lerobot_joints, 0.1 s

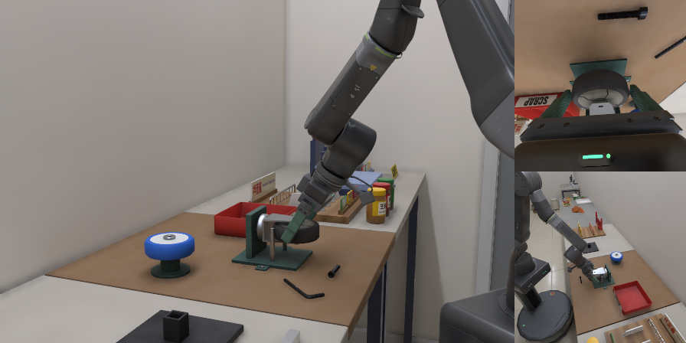R joints -16 40 98 45 19 -65, 550 146 72, 38 34 -86, -66 75 0, 110. Torso joints 505. Base. Camera -367 689 375, 88 -43 -17, -44 -90 -1
{"j1.pos": -16.1, "j2.pos": 40.1, "j3.pos": 98.2, "j4.pos": 44.7, "j5.pos": 18.5, "j6.pos": -65.4, "grip.pos": 100, "t1.pos": 505.3, "forward.pos": 0.0, "left.pos": 0.0, "turn_left.pos": 0.0}

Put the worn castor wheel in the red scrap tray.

{"j1.pos": -16.2, "j2.pos": 41.1, "j3.pos": 97.7, "j4.pos": 45.9, "j5.pos": 18.1, "j6.pos": -66.6, "grip.pos": 100, "t1.pos": 505.3, "forward.pos": 0.0, "left.pos": -0.1, "turn_left.pos": 0.0}
